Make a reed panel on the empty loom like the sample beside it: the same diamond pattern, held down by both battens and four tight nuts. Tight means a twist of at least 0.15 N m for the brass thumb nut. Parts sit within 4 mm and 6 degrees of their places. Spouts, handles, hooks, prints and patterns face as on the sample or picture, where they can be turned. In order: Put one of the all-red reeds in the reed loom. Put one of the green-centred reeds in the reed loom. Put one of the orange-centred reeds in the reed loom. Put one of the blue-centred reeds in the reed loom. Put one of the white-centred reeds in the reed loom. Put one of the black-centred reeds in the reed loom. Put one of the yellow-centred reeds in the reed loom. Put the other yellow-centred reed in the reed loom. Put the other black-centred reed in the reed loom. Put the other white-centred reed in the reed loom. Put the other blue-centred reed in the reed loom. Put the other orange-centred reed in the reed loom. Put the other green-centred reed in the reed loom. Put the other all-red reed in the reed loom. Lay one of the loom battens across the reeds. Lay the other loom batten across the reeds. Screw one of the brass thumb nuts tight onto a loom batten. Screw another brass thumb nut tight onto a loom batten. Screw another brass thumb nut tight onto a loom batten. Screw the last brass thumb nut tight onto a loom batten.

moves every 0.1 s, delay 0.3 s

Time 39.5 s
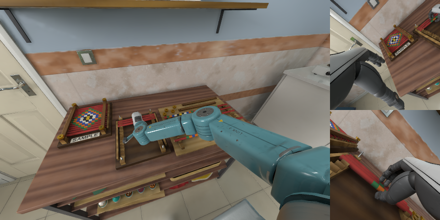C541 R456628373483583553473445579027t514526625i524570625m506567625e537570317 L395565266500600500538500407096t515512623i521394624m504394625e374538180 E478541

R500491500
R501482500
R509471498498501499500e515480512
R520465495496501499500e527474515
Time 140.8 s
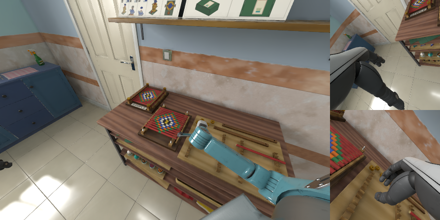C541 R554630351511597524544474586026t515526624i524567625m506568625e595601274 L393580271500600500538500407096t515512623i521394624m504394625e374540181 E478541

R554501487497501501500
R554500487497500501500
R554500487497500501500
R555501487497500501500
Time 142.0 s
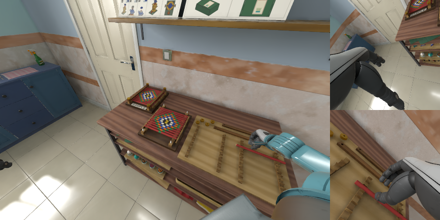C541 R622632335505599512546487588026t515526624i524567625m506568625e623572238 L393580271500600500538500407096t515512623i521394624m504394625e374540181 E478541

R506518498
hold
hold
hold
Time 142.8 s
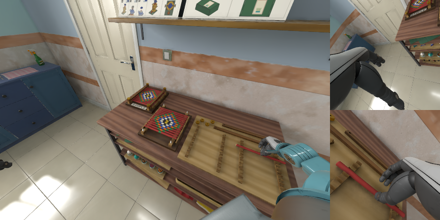C541 R632642333506599512546487588025t515527624i524566625m506567625e619578235 L393580271500600500538500407096t515512623i521394624m504394625e374540181 E478541

R500508499t500504500m500495500
R500503500t500504500
R500501500t501506498i499497499m500497498
R500500500t502520492i498490496m499491495
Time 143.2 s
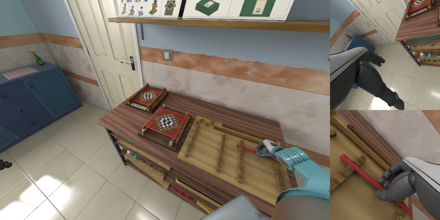C541 R632648333506599512546487588012t515532624i524560625m506560625e617582236 L393580271500600500538500407096t515512623i521394624m504394625e374540181 E478541

R500498500t504531485i497484493m499485492
R500494500t503529487i497486494m499487494
R500487500t504529487i497484494m499485493
R499479500i497485494
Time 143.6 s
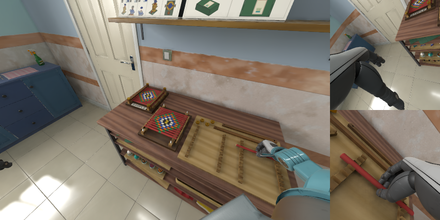C541 R631648333506599512546487588007t515535623i524558625m506558624e617582236 L393580271500600500538500407096t515512623i521394624m504394625e374540181 E478541

R494467502t504527488i497486494m499487493
R485459504501500499500t503524490i497488495m499489495e507487497
R469467507502500499500t503520492i498490496m499491496e501498500
R454481509503500499500t502518493i498491496m499492496e495511507
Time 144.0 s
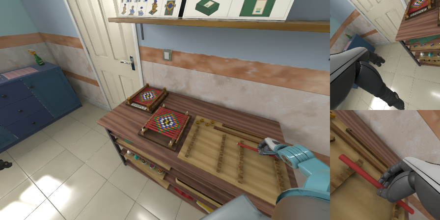C541 R631639333506599512546486588007t515535624i524557625m507558625e619578234 L393580271500600500538500407096t515512623i521394624m504394625e374540181 E478541

R446493511503500499500t502517494i498492497m499492497
R444498512503500498500t502516495m499493497
R444500513503500498500t502516494
R444500512503500499500t502517494m499492496
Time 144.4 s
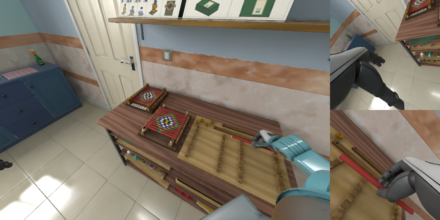C541 R614630336508598515546482587008t515535624i523558625m507558625e618581236 L393580271500600500538500407096t515512623i521394624m504394625e374540181 E478541

R443500512503499499500
R443501512503499499500t502519493i499490497m499491496e477526528
R443501512504499498500t502520492i498489496e473526528
R444501511504500498500m500490496e467526527
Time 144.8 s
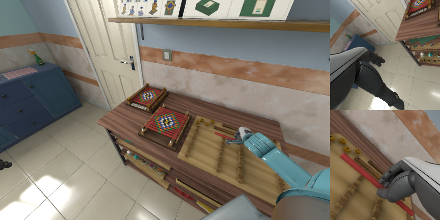C541 R590629341511597520545477586008t515535624i523558625m506558625e610593246 L393580271500600500538500407096t515512623i521394624m504394625e374540181 E478541

R444501511504500498500m500491496e462525526
R443501512504499498500
R443501512505499498500t502519493i499490496
R443500511505499498500
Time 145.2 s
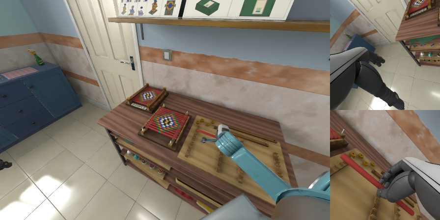C541 R567630346514596526544471585008t515535624i523558625m507558625e596604257 L393580271500600500538500407096t515512623i521394624m504394625e374540181 E478541

R443500511505499498500
R443500511505499498500t502517494i498491497m499492496e455509521
R444501511505500498500e455505520
R444501512506500498500i498492497e455501520
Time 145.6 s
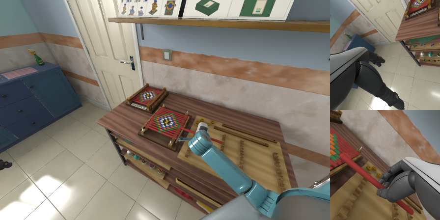C541 R543630351517593533542463583008t515535624i524558625m506558625e577611266 L393580271500600500538500407096t515512623i521394624m504394625e374540181 E478541

R443501511506499497500t502516494m500493497e459496525
R444501511506499497500e460493525
R444501512506499497500t502517494e455491520
R444502511506499498500t502518493i498491496m499492496e451488515
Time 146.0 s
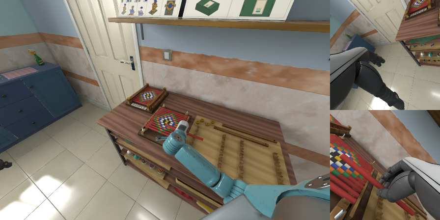C541 R519630356521589540540455580008t515535624i524558625m506558625e559612275 L393580271500600500538500407096t515512623i521394624m504394625e374540181 E478541

R448509510505499498500t502519493m499491496e454486513
R455518508504499498500e462483516
R472523505t502522491i499489496m500490495e477486515
R489521503501500500500t503524490i499488496e490491511
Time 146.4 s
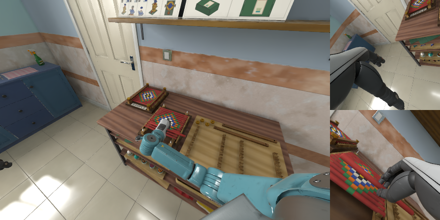C541 R497631361524585548538447576008t515535624i523558625m506558625e539607282 L393580271500600500538500407096t515512623i521394624m504394625e374540181 E478541

R499514501m499489495e498497505
R501505500500500500500e500500502
Rt502522491m499489495
Rt502521492i497490496m500490496
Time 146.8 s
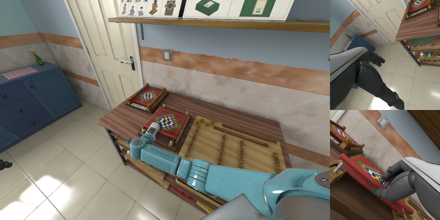C541 R489639362525583550537444574007t515535624i525557625m507558625e533603287 L393580271500600500538500407096t515512623i521394624m504394625e374540181 E478541

Rt502519493m500491496
Rt502518493
Rt502517494i498491497m500492496
R500501500t502516494
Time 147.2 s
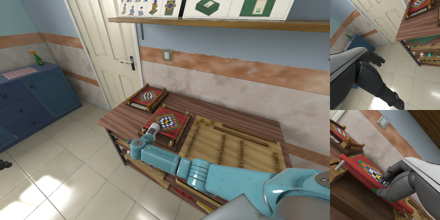C541 R489639362525583550537444574008t515535624i524558625m506558625e533603287 L393580271500600500538500407096t515512623i521394624m504394625e374540181 E478541

Ri499492497
Rm499492497
hold
Rt502518494i498491497
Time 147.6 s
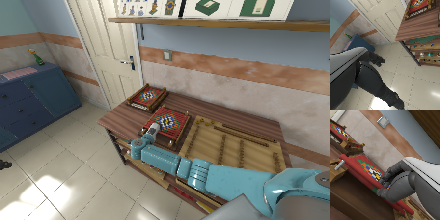C541 R489639362525583550537444574008t515535624i523558625m507558625e533603287 L393580271500600500538500407096t515512623i521394624m504394625e374540181 E478541

hold
R501503499500500501500
R501507498501500502500
R501511498501500502500e504500502
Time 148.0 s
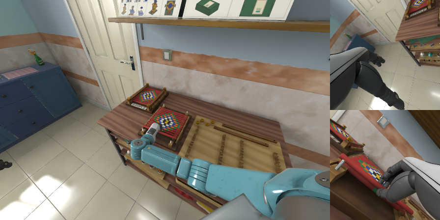C541 R489639362525583550537444574008t515535624i524558625m506558625e533603287 L393580271500600500538500407096t515512623i521394624m504394625e374540181 E478541

R500511499t502516495i499492497e502498505
R501508500t502515495m499493497e501498504
Rt501514495i499493497
Rm500494497
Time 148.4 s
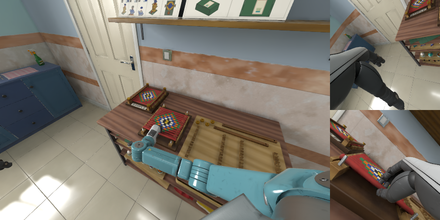C541 R490643362523583551538444574008t515535624i524558625m506558625e534603287 L393580271500600500538500407096t515512623i521394624m504394625e374540181 E478541

Rt501513496i499494498
Rt501515495i498493498m500493497
Rt501512496i499494498m499494498
Rt500504499i500498499m500498499
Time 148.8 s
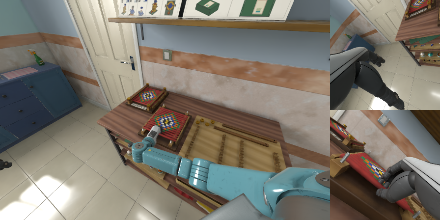C541 R490644362523583551538444574008t515535624i524558625m506558625e534603288 L393580271500600500538500407096t515512623i521394624m504394625e374540181 E478541

Rt500499500i500501500m500501500
Rt500499500
Rt500498500i500502500m500502500
Rt500498500i500503500m500502500
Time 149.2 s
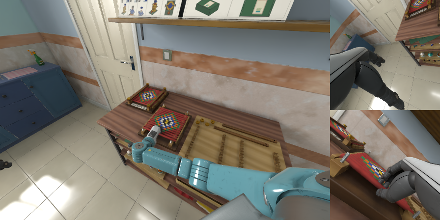C541 R490644362523583550538444574010t515534624i524558625m507559625e534603288 L393580271500600500538500407096t515512623i521394624m504394625e374540181 E478541

Rt500494500i500507500m500507500
Rt500490500i500514500m500513500
Ri500515500m500515500
Ri500508500m500513500
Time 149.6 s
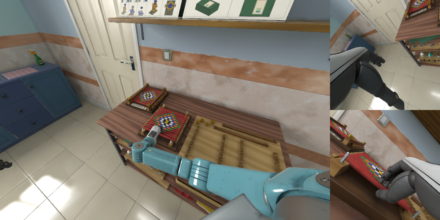C541 R490644362523583550538445574015t515531624i524561625m506561625e534603288 L393580271500600500538500407096t515512623i521394624m504394625e374540181 E478541

Ri500501500m500502500
R499500500t500497500m500497500
R499499500t500496500i500498500
R499493500
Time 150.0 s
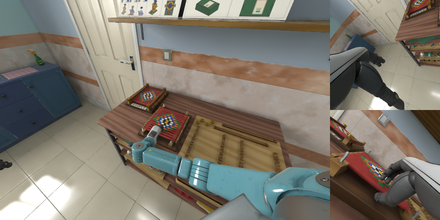C541 R490644362523583550538444574036t515524624i524574625m507576625e534603288 L393580271500600500538500407096t515512623i521394624m504394625e374540181 E478541

R500486500t501497501
R500475500t501500500
R500469500t500501500
R500471500
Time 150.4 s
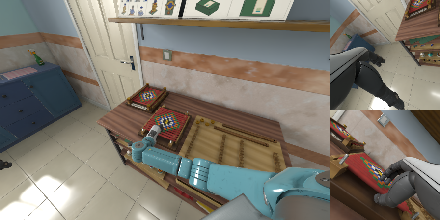C541 R490641362523583550538445574036t515521624i524572625m506572625e535603288 L393580271500600500538500407096t515512623i521394624m504394625e374540181 E478541

R500480500
R500490501
hold
hold
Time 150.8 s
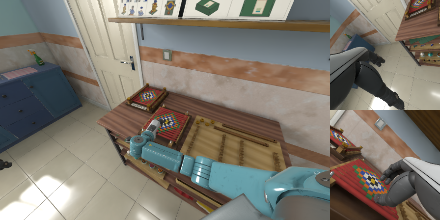C541 R490630361523583550538445574036t515521624i524572625m506572625e536603289 L393580271500600500538500407096t515512623i521394624m504394625e374540181 E478541

R500500500
hold
B503497500
B513490500
B525480501
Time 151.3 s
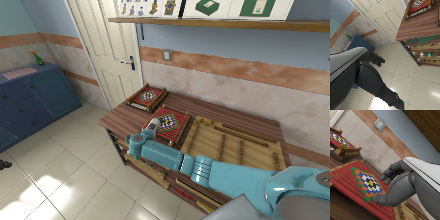C541 R490629362523583550538445574036t515521624i524572625m506572625e536602290 L393580271500600500538500407096t515512623i521394624m504394625e374540181 E478541

B535472501
B540468501
B540469501
B533474501
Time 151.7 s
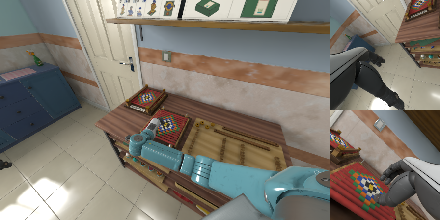C541 R490629362523583550538444574036t515521624i524572625m506572625e536602290 L393580271500600500538500407096t515512623i521394624m504394625e374540181 E478541

B522483500
B509493500
hold
hold
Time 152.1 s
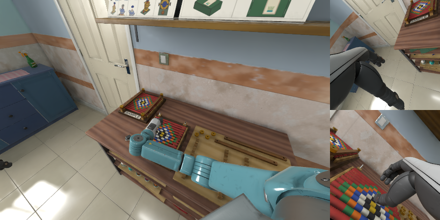C541 R490630361523583550538445574036t515521624i524572625m506572625e536602288 L393580271500600500538500407096t515512623i521394624m504394625e373540180 E478541

hold
hold
hold
hold
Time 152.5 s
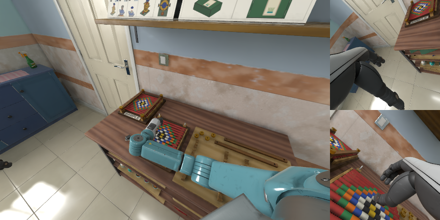C541 R490629362523583550538444574036t515521624i524572625m506572625e536602290 L393580271500600500538500407096t515512623i521394624m504394625e374540181 E478541

R509500498499500501500t500502500i500499500m500499500
R520500498497500502500t501506499i499498500m500497499
R535500496494500503500t500501500i500499500m500499500
R546500494492500503500t501508499i500497500m500497500
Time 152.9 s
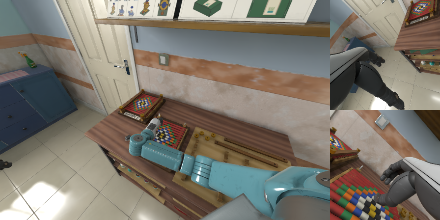C541 R491629361523583550539445574035t515522624i524572625m506572625e538603290 L393580271500600500538500407096t515512623i521394624m504394625e374540181 E478541

R553500492491500503500t500498501i500500501m500501501
R555500492491500504500e552504493
R556500492492500504500i500501500e553500492
R556501492492500503500e552497490
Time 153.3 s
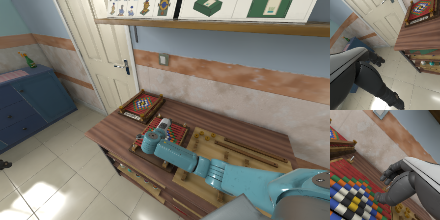C541 R508629359519589541541455579027t516527624i524570625m506569625e554607287 L393580271500600500538500407096t515512623i521394624m504394625e374540181 E478541

R555501492492500503500e550494488
R555501493492501503500e549490486
R556501493493501503500e549486485
R556500493493500503500
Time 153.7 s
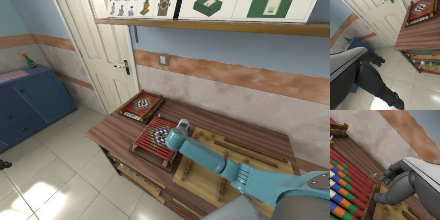C541 R531630355514594530542467584032t515523625i524570625m506571625e577606283 L393580271500600500538500407096t515512623i521394624m504394625e374540181 E478541

R556500492493500503500
R555500492493500503500
R555501492494500503500
R556501492494500502500e543465480
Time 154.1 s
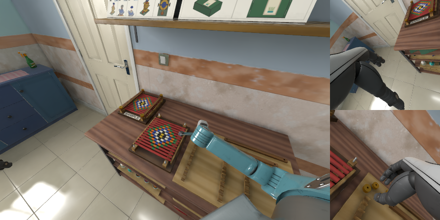C541 R554630352509597520544478587032t515523625i524570625m506571625e597599276 L393580271500600500538500407096t515512623i521394624m504394625e374540181 E478541

R556501492495501502500e539462479
R555500492495501502500e532464477
R555500492495500502500
R556501492495500502500
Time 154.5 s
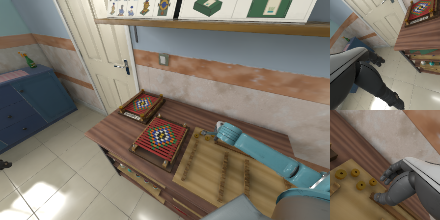C541 R577631348505599512544487589032t515523625i524570625m506571625e615585267 L393580271500600500538500407096t515512623i521394624m504394625e374540181 E478541

R556501492496500502500
R556500492496500501500
R556500491496501501500
R555503491497501501500
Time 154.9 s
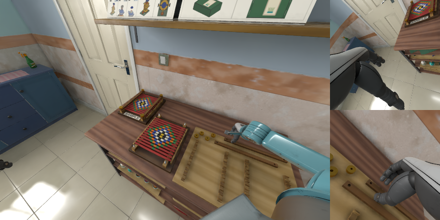C541 R600631345501600505544495589032t515523625i524570625m506571625e624574256 L393580271500600500538500407096t515512623i521394624m504394625e374540181 E478541

R549513492498500500500
R540523494499500500500e501498495
R524526496e500501500
R510522499
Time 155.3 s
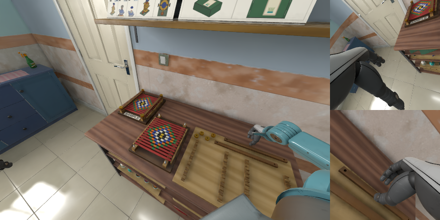C541 R622633342500600500545500590032t515523625i524570625m506571625e626570249 L393580271500600500538500407096t515512623i521394624m504394625e374540181 E478541

R501513500
hold
hold
R500500500
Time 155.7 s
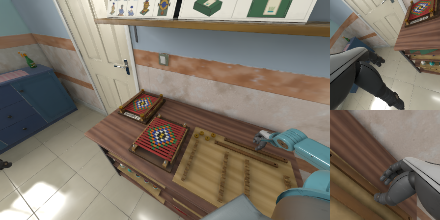C541 R629642341500600500545500589032t515523625i524570625m506571625e625571249 L393580271500600500538500407096t515512623i521394624m504394625e374540181 E478541

hold
R501505500t500506500i500495500m500494500
R501513500i500489500m500489500
R501517500t500506500m500492500
R501516500t500505500i500495500m500494500
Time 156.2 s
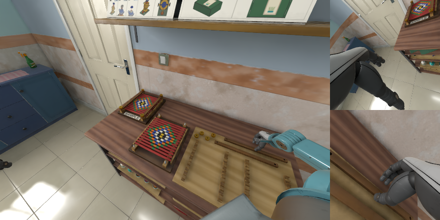C541 R629642341500600500545500589032t515523625i524570625m506571625e625571249 L393580271500600500538500407096t515512623i521394624m504394625e374540181 E478541

R500511500t500504500i500498500
R500506500t500502500m500499500
Rt500507498i499495499m500496498
hold
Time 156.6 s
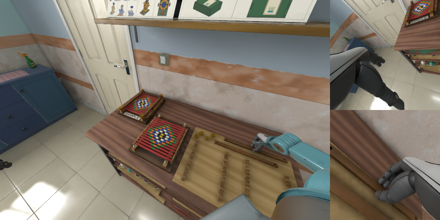C541 R629648341500600500545500589016t516530625i524561625m506561626e624574251 L393580271500600500538500407096t515512623i521394624m504394625e374540181 E478541

R500499500t501510497i499493498m500494498
R500497500t501511497i499493498m499494498
R500491500t501512497i499493498m499494498
R500483500t501514496i499492498m499493498
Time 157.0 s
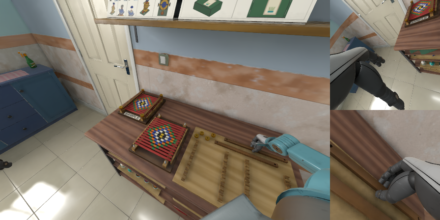C541 R629649341500600500545500589015t515531625i524560626m507561625e624574251 L393580271500600500538500407096t515512623i521394624m504394625e374540181 E478541

R497472501500498500500t501515496
R494460502500496499500t502516495i499492497m500493497
R482459504500492499500i498491497e504490495
R465469507500488500500t502513496i498493497m500494497e502495501
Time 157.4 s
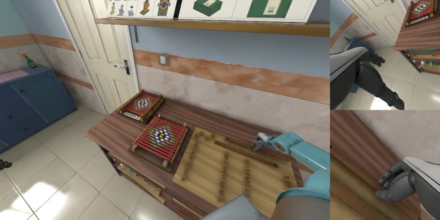C541 R629642341500600500544500590014t515530625i524559626m506560626e625571249 L393580271500600500538500407096t515512623i521394624m504394625e374540181 E478541

R452483510499485501500t501511497i499494498m500495498e502497509
R446493512499484500500t501510497i499495498e502497518
R444498511500484500500t501511497i499494498e501497523
R443499511500484500500m499495498e501495527
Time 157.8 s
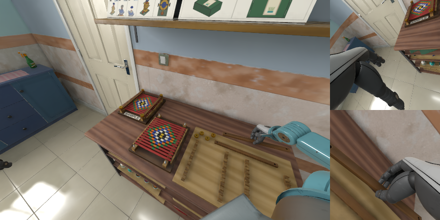C541 R616629343500600500529500596014t515530625i524559625m507560625e627568250 L393580271500600500538500407096t515512623i521394624m504394625e374540181 E478541

R443500511500484501500t502513496e500493532
R443500512500483501500
R446500511500484501500t502514496i499493498
R450500510500485501500t502515496m500494497
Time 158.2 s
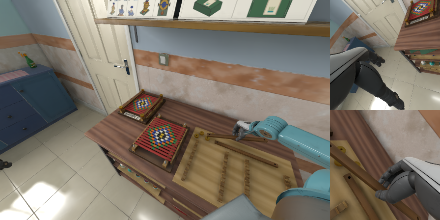C541 R592629348501600500507500600014t515530624i524559625m506560626e627566261 L393580271500600500538500407096t515512623i521394624m504394625e374540181 E478541

R453500509500486501500t502516495i499491497m500493497e490497534
R453500510500487500500e485517525
R450499511500486500500t501514496i498492497e478533521
R446500511500485501500m499494497
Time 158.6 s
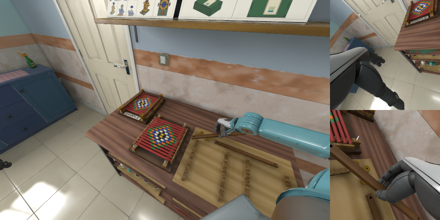C541 R571629352501600500485500599014t516531624i524560626m507560625e624562277 L393580271500600500538500407096t515512623i521394624m504394625e374540181 E478541

R444499511500484501500
R442499512500483501500
R442498512500483501500t502516495m500493497
R443499512500484501500t502517495i499491497
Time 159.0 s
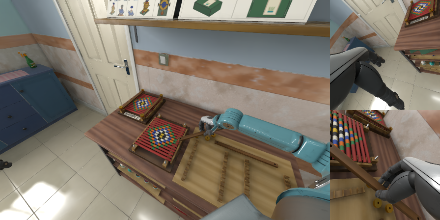C541 R550629356501600500464501593014t515531624i524559625m506560625e613577286 L393580271500600500538500407096t515512623i521394624m504394625e374540181 E478541

R444499511501484500500
R444499511501484500500
R444499511500484501500
R444500512500484501500t502516495m499493497
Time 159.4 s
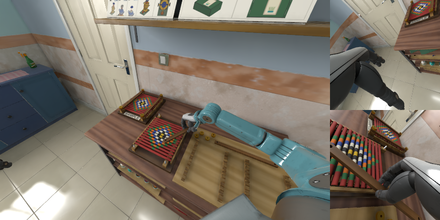C541 R526629361501600500443501582014t515531624i524559625m507560625e596586296 L393580271500600500538500407096t515512623i521394624m504394625e374540181 E478541

R444500511500484500500
R444499511500484500500t502515495i498492497
R444499511500484501500
R446501511501485501500
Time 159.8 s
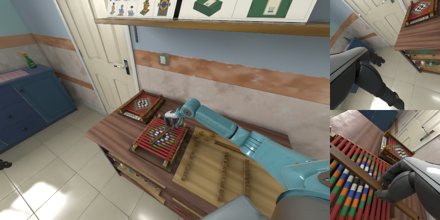C541 R502629365501600499426501567014t515531624i524559625m507560625e577588306 L393580271500600500538500407096t515512623i521394624m504394625e374540181 E478541

R449502510501486500500t502517495i498491497
R462506507500490500500t503519494i498490497m499491497
R476510505t503520493m499491496
R490509502t503520494i498489496
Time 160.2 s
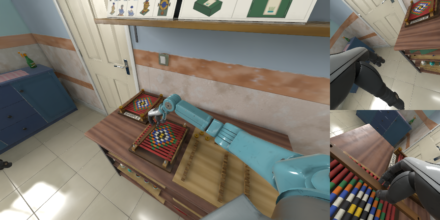C541 R479629369501600500413501549014t515531624i524559625m507560625e555584313 L393580271500600500538500407096t515512623i521394624m504394625e374540181 E478541

R497503501t502518494i498490496m500492496
Rt502517495m500493497
Rt501516495i499491497
Rm499494497
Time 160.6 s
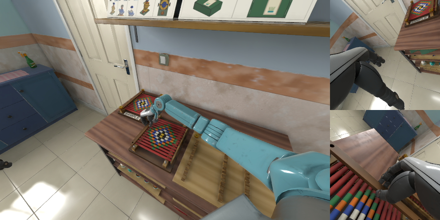C541 R473632371500600499411501545013t516531624i524559625m506559625e548583314 L393580271500600500538500407096t515512623i521394624m504394625e374540181 E478541

R500501500
R500503500500499501500t501515495
R499505500500498501500t502515496
R499506501500498501500
